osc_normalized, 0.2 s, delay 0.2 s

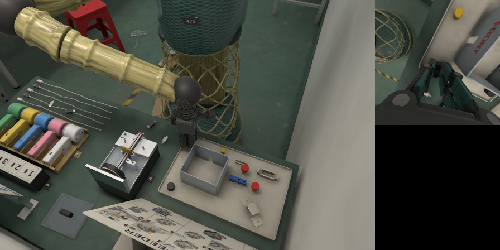R 626 51 43, 0 0 -100, 100 -3 0, 21. Base. Camera 1140 167 815, -59 -13 -79, -17 98 -4

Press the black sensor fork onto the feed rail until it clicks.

[0.000, 0.000, 0.000, 0.000, 0.000, 0.000, 1.00, 0.000, 0.000, 0.000]
